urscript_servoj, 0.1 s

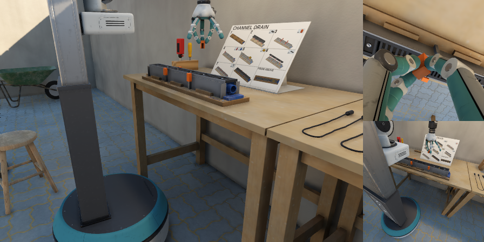R joints 18 18 122 0 40 96, 476 -134 1078, 0 0 -100, -41 -91 0, 154, tips 0 -20 147, 15 -5 150, 69 95 129, -69 95 129, -16 -5 150. Torso joints 824. Base. Camera -114 -1151 1100, 40 85 -34, 90 -43 -1
servoj([0.3160, 0.3142, 2.1271, 0.0054, 0.7001, 1.6695])
rq_move(7)
set_thumb([0.000, -0.020, 0.147])
set_index([0.015, -0.005, 0.150])
set_middle([0.069, 0.095, 0.129])
set_ring([-0.069, 0.095, 0.129])
set_little([-0.016, -0.005, 0.150])
set_torso([0.824])
set_base([0.000, 0.000, 0.0000])

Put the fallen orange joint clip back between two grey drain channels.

servoj([0.3787, 0.3385, 2.1346, 0.0050, 0.6680, 2.0171])
rq_move(6)
set_index([0.008, -0.005, 0.147])
set_middle([0.069, 0.094, 0.130])
set_little([-0.008, -0.005, 0.147])
set_base([0.000, 0.000, -0.0001])
